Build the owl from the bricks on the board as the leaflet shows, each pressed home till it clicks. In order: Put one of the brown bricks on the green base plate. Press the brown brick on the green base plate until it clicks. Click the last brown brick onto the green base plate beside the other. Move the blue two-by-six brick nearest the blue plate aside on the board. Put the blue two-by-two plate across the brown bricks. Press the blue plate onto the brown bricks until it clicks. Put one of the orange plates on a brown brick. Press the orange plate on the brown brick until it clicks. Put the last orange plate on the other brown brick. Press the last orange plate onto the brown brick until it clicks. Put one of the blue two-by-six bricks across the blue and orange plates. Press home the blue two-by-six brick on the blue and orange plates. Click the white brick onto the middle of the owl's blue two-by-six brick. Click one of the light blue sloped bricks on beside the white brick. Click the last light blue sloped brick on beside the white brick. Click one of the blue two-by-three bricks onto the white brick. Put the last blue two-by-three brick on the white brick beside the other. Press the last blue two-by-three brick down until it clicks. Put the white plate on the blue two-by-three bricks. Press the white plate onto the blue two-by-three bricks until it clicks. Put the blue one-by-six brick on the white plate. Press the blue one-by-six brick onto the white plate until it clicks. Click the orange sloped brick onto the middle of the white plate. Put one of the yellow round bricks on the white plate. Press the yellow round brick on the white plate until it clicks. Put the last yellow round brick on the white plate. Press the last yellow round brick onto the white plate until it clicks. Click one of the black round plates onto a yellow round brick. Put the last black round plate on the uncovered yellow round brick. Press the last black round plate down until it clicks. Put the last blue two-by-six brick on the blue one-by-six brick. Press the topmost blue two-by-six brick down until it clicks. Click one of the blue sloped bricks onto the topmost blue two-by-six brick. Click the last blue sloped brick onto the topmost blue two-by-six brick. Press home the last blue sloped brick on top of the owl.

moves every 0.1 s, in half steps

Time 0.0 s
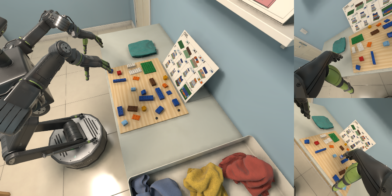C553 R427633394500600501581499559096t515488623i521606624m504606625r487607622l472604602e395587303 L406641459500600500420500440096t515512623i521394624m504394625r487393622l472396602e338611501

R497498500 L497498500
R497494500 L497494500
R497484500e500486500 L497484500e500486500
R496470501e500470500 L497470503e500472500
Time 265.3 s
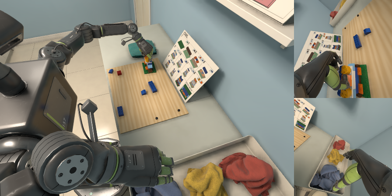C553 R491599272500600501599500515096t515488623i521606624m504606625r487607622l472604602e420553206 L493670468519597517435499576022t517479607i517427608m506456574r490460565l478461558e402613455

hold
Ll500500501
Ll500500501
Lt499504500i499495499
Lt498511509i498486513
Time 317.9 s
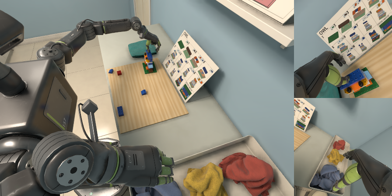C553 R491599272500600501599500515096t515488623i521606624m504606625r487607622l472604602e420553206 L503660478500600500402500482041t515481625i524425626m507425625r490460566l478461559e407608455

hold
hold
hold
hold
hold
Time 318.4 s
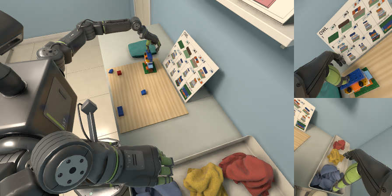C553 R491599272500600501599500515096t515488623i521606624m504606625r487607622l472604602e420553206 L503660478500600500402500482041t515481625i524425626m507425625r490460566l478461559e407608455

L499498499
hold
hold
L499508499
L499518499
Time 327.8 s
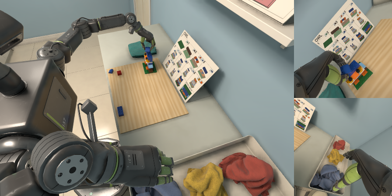C553 R491599272500600501599499515096t515488623i521606624m504606625r487607622l472604602e420553206 L494656479500600499400500506025t515474624i524433625m506433625r490458556l478458551e401607456

L505510548501464499500
L502514531501468499500
L501516516501476499500
L500512506500486500500
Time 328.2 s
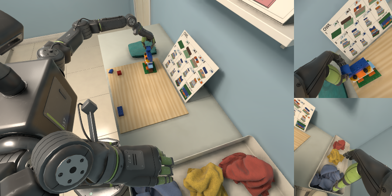C553 R491599272500600501599499515096t515488623i521606624m504606625r487607622l472604602e420553206 L495659486500600500401500484025t515474624i524433625m506433625r490458556l478458551e401607456

L499504501501494501500
L499498499503498500500
L499496496i498517494
hold
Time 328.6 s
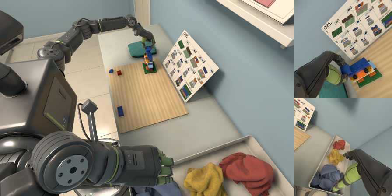C553 R491599272500600501599500515096t515488623i521606624m504606625r487607622l472604602e420553206 L495660486500600500402500482025t515474624i524433625m506433625r490458556l478458551e401607456

hold
hold
L497500497
L497502497497498500500
L497502497
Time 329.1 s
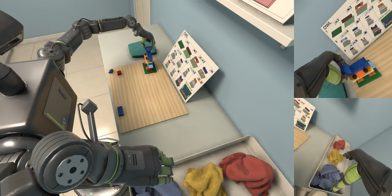C553 R491599272500600501599500515096t515488623i521606624m504606625r487607622l472604602e420553206 L495661486500600500402500482025t515474624i524433625m506433625r490458556l478458551e401608456

L497502497500498500500
L497502497
L497500497
hold
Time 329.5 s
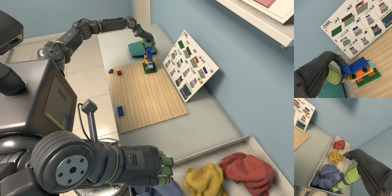C553 R491599272500600501599500515096t515488623i521606624m504606625r487607622l472604602e420553206 L495662486500600500402500481025t515474624i524433625m506433625r490458556l478458551e401608456

L499498499
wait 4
L497496497
L497494497
hold
hold
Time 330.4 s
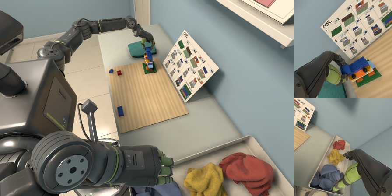C553 R491599272500600501599500515096t515488623i521606624m504606625r487607622l472604602e420553206 L494661486500600500402500481025t515474624i524433625m506433625r490458556l478458551e401608456

hold
L500498497
L500500497
L499502499
L497504497
L497508497
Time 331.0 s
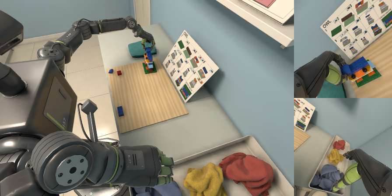C553 R491599272500600501599499515096t515488623i521606624m504606625r487607622l472604602e420553206 L495662486500600500402500481025t515474624i524433625m506433625r490458556l478458551e401608456

L497514497
L497520497
L499524499
L499520499
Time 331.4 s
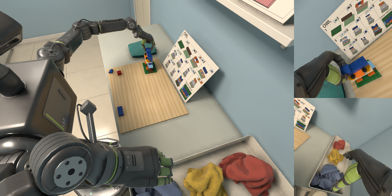C553 R491599272501600501599499515096t515488623i521606624m504606625r487607622l472604602e420553206 L495663486501600500402501481025t515474624i524434625m506433625r490458556l478458551e401608456

Li497517495m500514495
L499510499
L499502499
L499502499
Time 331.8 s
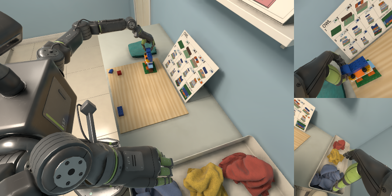C553 R491599272500600501599499515096t515488623i521606624m504606625r487607622l472604602e420553206 L495663486500600500402500481025t515474624i523433625m507433625r490458556l478458551e401608456

hold
hold
L499498499
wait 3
Lt503472490i498515495m499512495
Lt501488497i499506498m500505498
L499500499t500501500i500499500m500499500
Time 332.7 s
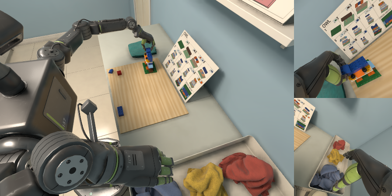C553 R491599272500600501599499515096t515488623i521606624m504606625r487607622l472604602e420553206 L495663486500600500402500481027t515474624i523433625m507432625r490458556l478458551e401608456

Lt500503500i500497500m500497500
Lt500504500i500496500m500496500
Lt500507500i500492500m500492500r500500503l500501503
Li501495500m500495500r500501504
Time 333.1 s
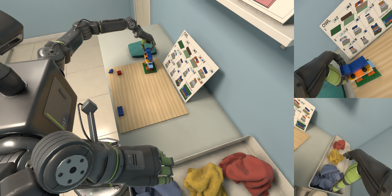C553 R491599272500600501599500515096t515488623i521606624m504606625r487607622l472604602e420553206 L495663486500600500402500481039t515480624i523426625m507426625r490458558l478459552e401608456

Lt500503500m500498500r500503504l501502506
Lr500501505l500501503
L499484496l500500503
L497466497r500500504l500500502
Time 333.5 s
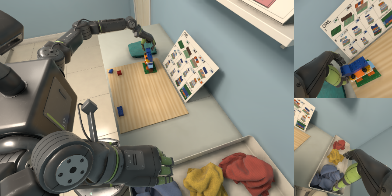C553 R491599272500600501599500515096t515488623i521606624m504606625r487607622l472604602e420553206 L495662486500600499402500481042t515482624i524425625m507425625r490459563l478460557e401608456

L485452495500496500500t500499500r500500502
L469448491500490500500r500500502
L441464485500480500500l501500501
L416484479500470500500
